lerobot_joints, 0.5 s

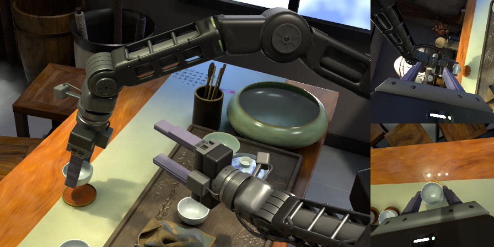R joints 19 51 -1 53 -26 56 25, 677 -467 76, 21 -15 -97, -58 -81 0, 64. L joints 1 65 41 101 -40 -33 -116, 550 -307 236, 43 -90 0, 0 0 -100, 68. Torso joints 460. Camera 857 443 865, -34 -74 -58, -92 38 6
{"right_j1.pos": 19.0, "right_j2.pos": 50.7, "right_j3.pos": -0.9, "right_j4.pos": 53.5, "right_j5.pos": -26.2, "right_j6.pos": 56.2, "right_j7.pos": 24.9, "right_grip.pos": 58, "left_j1.pos": 1.4, "left_j2.pos": 65.2, "left_j3.pos": 41.2, "left_j4.pos": 101.3, "left_j5.pos": -40.1, "left_j6.pos": -32.7, "left_j7.pos": -116.1, "left_grip.pos": 62, "t1.pos": 459.8}

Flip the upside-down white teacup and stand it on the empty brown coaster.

{"right_j1.pos": 20.0, "right_j2.pos": 53.9, "right_j3.pos": -1.5, "right_j4.pos": 53.7, "right_j5.pos": -26.3, "right_j6.pos": 52.5, "right_j7.pos": 25.3, "right_grip.pos": 49, "left_j1.pos": 1.4, "left_j2.pos": 65.2, "left_j3.pos": 41.2, "left_j4.pos": 101.3, "left_j5.pos": -40.1, "left_j6.pos": -32.7, "left_j7.pos": -116.1, "left_grip.pos": 62, "t1.pos": 459.9}
